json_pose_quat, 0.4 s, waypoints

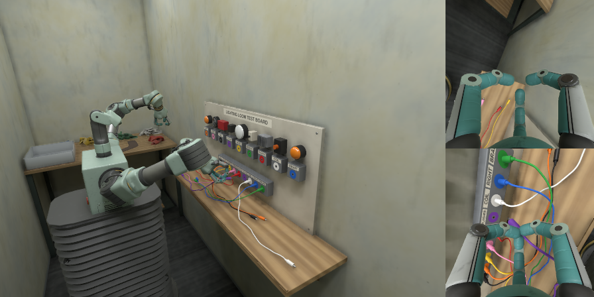R 515 -225 130, 66 -23 -72, -68 23 -69, 1, tips 0 -7 130, 9 3 133, -9 4 132. L 435 484 283, 29 51 -81, 40 71 58, 22, tips 0 19 133, 16 -10 133, -17 -9 133. Base. Camera 4 -1182 640, 44 84 -31, 88 -48 -4
{"right": {"position": [0.515, -0.225, 0.130], "rotation": [0.216, -0.539, 0.755, -0.306], "gripper": 0.001, "thumb": [0.000, -0.007, 0.130], "index": [0.009, 0.003, 0.133], "middle": [-0.009, 0.004, 0.132]}, "left": {"position": [0.435, 0.484, 0.283], "rotation": [0.080, 0.241, 0.921, 0.296], "gripper": 0.022, "thumb": [0.000, 0.019, 0.133], "index": [0.016, -0.010, 0.133], "middle": [-0.017, -0.009, 0.133]}, "base": [0.000, 0.000, 0.000]}

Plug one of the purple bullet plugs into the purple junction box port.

{"right": {"position": [0.564, -0.212, 0.110], "rotation": [0.265, -0.631, 0.672, -0.282], "gripper": 0.000, "thumb": [0.000, -0.004, 0.128], "index": [-0.003, -0.002, 0.124], "middle": [0.002, -0.001, 0.124]}, "left": {"middle": [-0.017, -0.010, 0.133]}}
